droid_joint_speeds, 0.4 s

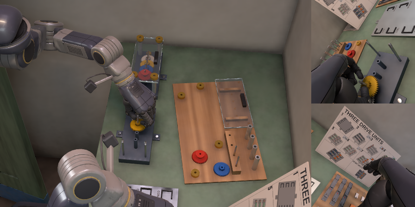R joints 43 84 -38 101 59 -115 34, 491 -240 305, 0 0 -100, 100 0 0, 96, tips 15 -12 123, 21 106 124, 4 106 125, -13 107 122, -28 104 102. L joints 82 54 -87 122 60 -70 -2, 413 204 62, 5 -2 -100, -82 58 -6, 8, tips 18 -30 106, 18 -63 107, 7 -44 74, -10 -40 66, -22 -39 59. Torso joints 545. Base. Camera 523 -634 1166, -5 64 -77, 100 9 1

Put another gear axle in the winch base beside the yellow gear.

[0.00, 0.00, 0.00, 0.00, 0.00, 0.00, 0.00, 0.00, 0.000, 0.000, 0.000, 0.000, 0.000, 0.000, 0.000, 0.000, 0.000, 0.000, 0.000, 0.000, 0.000, 0.000, 0.000, -0.60, 0.30, 0.42, -0.27, 0.14, -0.11, 0.29, 0.93, 0.000, 0.000, 0.000, 0.001, 0.001, 0.003, 0.000, 0.000, 0.000, 0.000, 0.000, 0.000, 0.000, 0.000, 0.000, -0.001, 0.000, 0.000, 0.000]
